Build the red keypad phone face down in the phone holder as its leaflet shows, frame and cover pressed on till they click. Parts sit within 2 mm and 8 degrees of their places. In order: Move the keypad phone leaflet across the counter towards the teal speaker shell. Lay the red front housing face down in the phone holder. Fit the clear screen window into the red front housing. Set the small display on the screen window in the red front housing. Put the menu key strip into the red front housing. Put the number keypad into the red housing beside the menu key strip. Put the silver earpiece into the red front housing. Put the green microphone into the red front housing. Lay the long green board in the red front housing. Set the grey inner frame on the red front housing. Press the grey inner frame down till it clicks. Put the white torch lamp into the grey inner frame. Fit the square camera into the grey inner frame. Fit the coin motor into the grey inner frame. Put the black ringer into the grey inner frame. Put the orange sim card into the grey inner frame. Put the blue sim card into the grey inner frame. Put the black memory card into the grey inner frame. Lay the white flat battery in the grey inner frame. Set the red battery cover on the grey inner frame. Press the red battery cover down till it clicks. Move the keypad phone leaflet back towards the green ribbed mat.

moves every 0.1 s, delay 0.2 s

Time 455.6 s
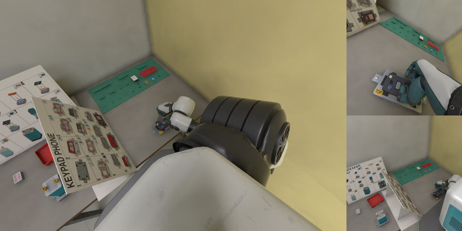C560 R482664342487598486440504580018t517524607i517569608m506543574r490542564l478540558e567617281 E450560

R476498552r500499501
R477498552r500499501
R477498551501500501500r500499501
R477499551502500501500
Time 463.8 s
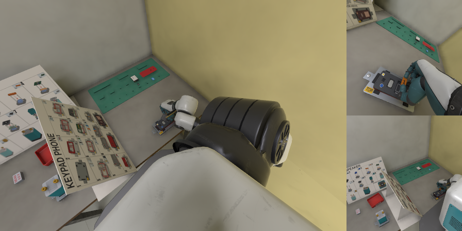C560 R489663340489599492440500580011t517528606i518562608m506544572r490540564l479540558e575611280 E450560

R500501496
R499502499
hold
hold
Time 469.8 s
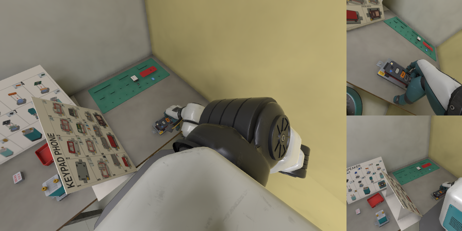C560 R495660331495600496437500578053t515500624i515593625m506544574r490540566l479540559e581606272 E450560

hold
hold
R497500500
hold
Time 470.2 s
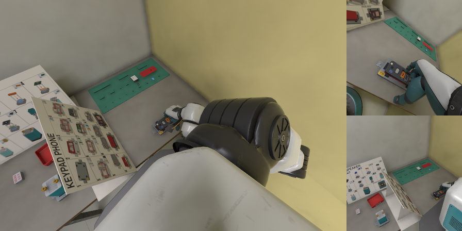C560 R495659331495600496437500578053t515500624i515593625m506544574r490540566l479540559e581606272 E450560

R498500499
hold
hold
hold
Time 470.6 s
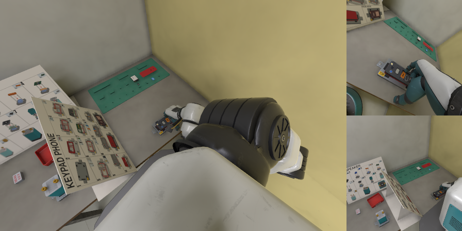C560 R495660331495600496437500578053t515500624i515593625m506544574r490540566l479540559e580607272 E450560

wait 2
R498504500
R498509499
R498509499
R498505500
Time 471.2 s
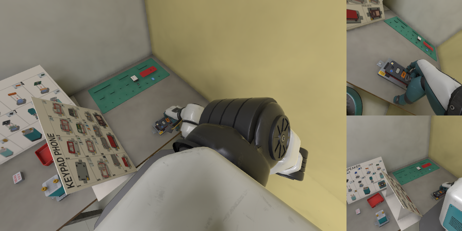C560 R495662331495600495437500578053t515500624i515593625m506544574r490540566l479540559e579608270 E450560

R498502500
hold
hold
R499500499
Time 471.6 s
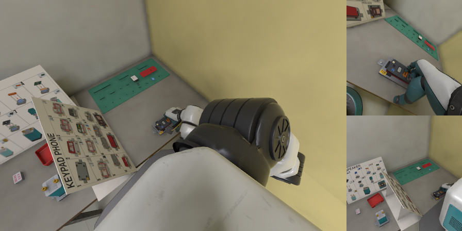C560 R495663331494600496437500578053t515500624i515593625m506544574r490540566l479540559e578609268 E450560

R499500498
hold
R499499498
R499499498i501499501
R499499497
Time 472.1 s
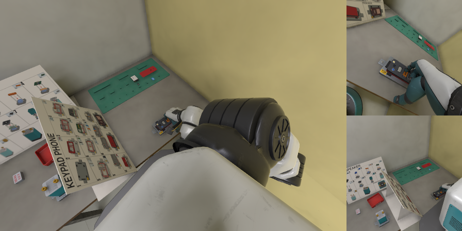C560 R495663330494600496437500578054t515500624i515594625m506544574r490540566l479540559e578609268 E450560

hold
Ri501498500
R499499500
R502493502i500498500
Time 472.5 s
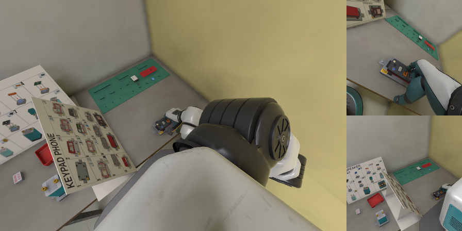C560 R495663330495600496437500578054t515500624i515594626m506544574r490540566l479540559e578609267 E450560

R503487503
R502489502
R500495501i500501500
hold
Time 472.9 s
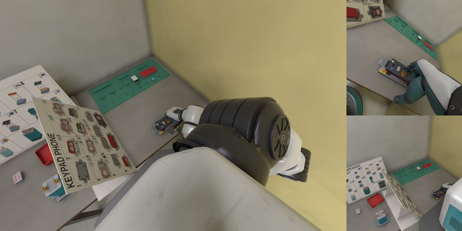C560 R496660330495600496437500578053t515500624i515592626m506544574r490540566l479540559e583604273 E450560

hold
hold
hold
hold
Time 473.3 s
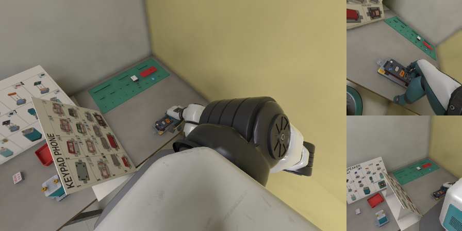C560 R496660330495600495437500578053t515500624i515593626m506544574r490540566l479540559e583604273 E450560

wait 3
R501499493
R503498487
R502498489
R500499495
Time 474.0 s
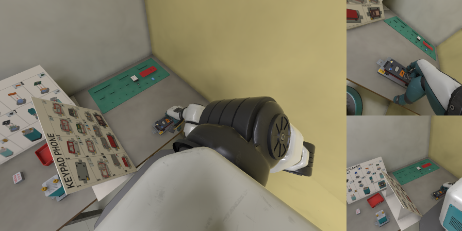C560 R497660329495600495437500578053t515500624i515593626m506544574r490540566l479540559e584603270 E450560

hold
hold
hold
hold
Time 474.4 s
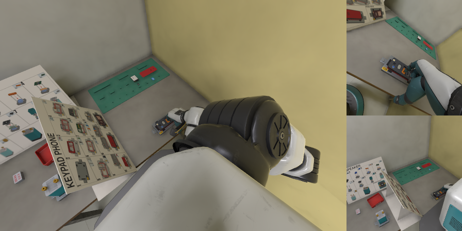C560 R498660327495600496437500578053t515500624i515593626m506544574r490540566l479540559e584603269 E450560

hold
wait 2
R498505499
R498510499
R497509499
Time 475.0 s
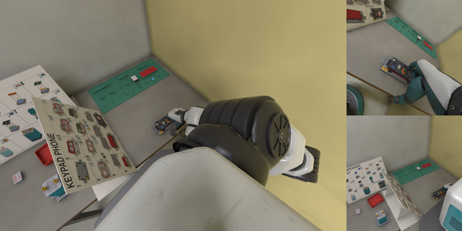C560 R498660327495600496437500578053t515500624i515593626m506544574r490540566l479540559e583603268 E450560

R497505499
hold
R499501500
hold
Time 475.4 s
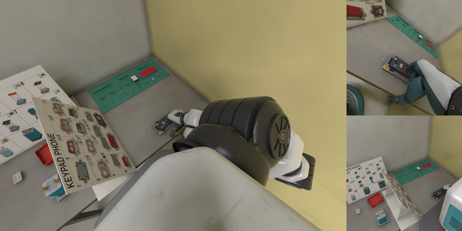C560 R497663327495600496437500578053t515500624i515593626m506544574r490540566l479540559e581606265 E450560

R500500501
R500500502i499500499
hold
R499500501
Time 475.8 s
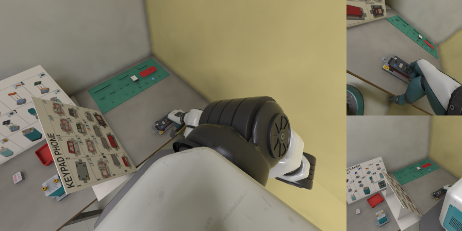C560 R498663328494600496437500578054t515500624i515593625m506544574r490540566l479540559e582605267 E450560

R499500501
hold
R499498500i500500501
R502492502
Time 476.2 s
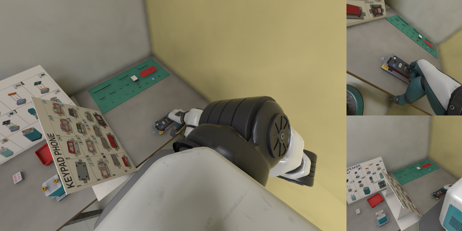C560 R498664328494600496437500578054t515500624i515593625m506544574r490540566l479540559e582605268 E450560

R503487504
R502489503
hold
hold
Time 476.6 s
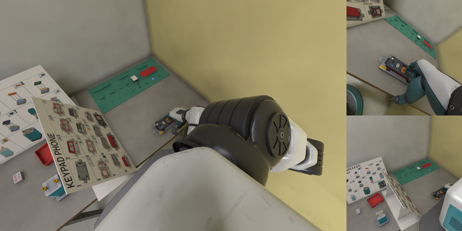C560 R500660329495600495437500578054t515500624i515594626m506544574r490540566l479540559e587598275 E450560

R497499499
hold
hold
hold
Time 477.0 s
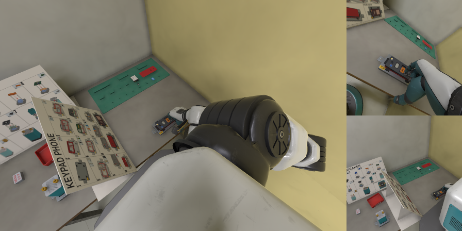C560 R500660329495600496437500578054t515500624i515594626m506544574r490540566l479540559e587598275 E450560

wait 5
R496499505
R495498510
R494498511
R495499509
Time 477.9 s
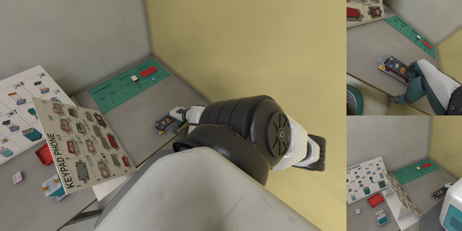C560 R499660331495600496437500578054t515500624i515593626m506544574r490540566l479540559e587598279 E450560

hold
hold
hold
hold
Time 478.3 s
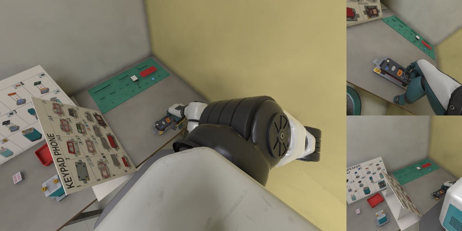C560 R498660333495600495437500578054t515500624i515593626m506544574r490540566l479540559e587598281 E450560

R498499500
hold
hold
hold
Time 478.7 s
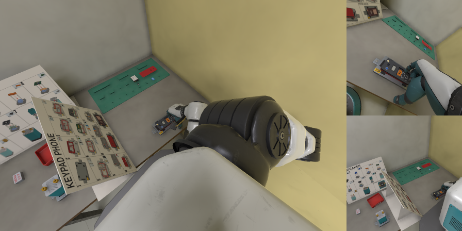C560 R498660333495600496437500578054t515500624i515593626m506544574r490540566l479540559e587597282 E450560

hold
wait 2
R497505500
R497510499
R497510499
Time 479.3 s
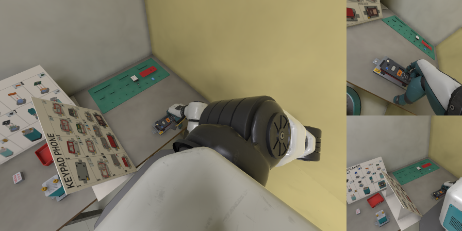C560 R498660333495600496437500578054t515500624i515593626m506544574r490540566l479540559e586599280 E450560

R498506499
R498503500
hold
R498500499
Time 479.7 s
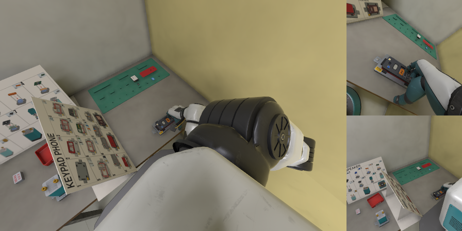C560 R498664333494600496437500578053t515500624i515593626m506544574r490540566l479540559e584603276 E450560

hold
R497500499
R497500499
R497500498
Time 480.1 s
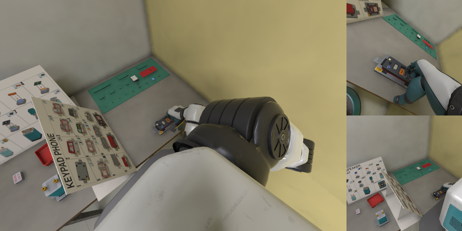C560 R497664333494600496437500578054t515500624i514594626m506544574r490540566l479540559e583603275 E450560

R497500498i502499499
hold
R497499499
R497499499
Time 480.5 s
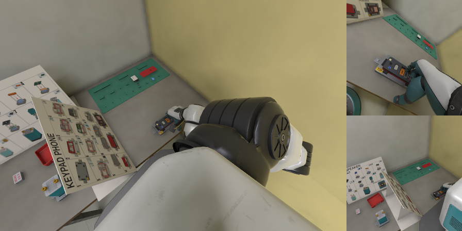C560 R497664333494600496438500578054t515500624i515593625m506544574r490540566l479540559e582604274 E450560

R498498500i500499501
R501492502
R503486503i499500501
R502489503
